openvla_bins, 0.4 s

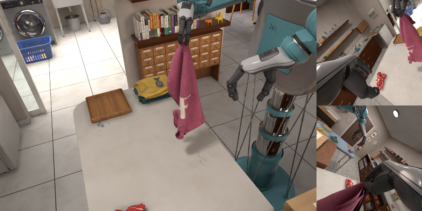R 93 -232 890, -10 93 34, -17 32 -93, 0, tips 17 46 122, 25 54 124, 4 52 123. L 230 -28 628, -3 78 62, 99 11 -9, 46, tips 15 -16 124, 21 -77 125, 4 -78 125. Base. Camera 899, -7 -79 -61

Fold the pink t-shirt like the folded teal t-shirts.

143 123 132 132 93 113 0 128 128 128 128 128 128 128 128 128 128 128 128 128 128 128 123 128 128 128 128 128 128 128 128 128 128 128 128
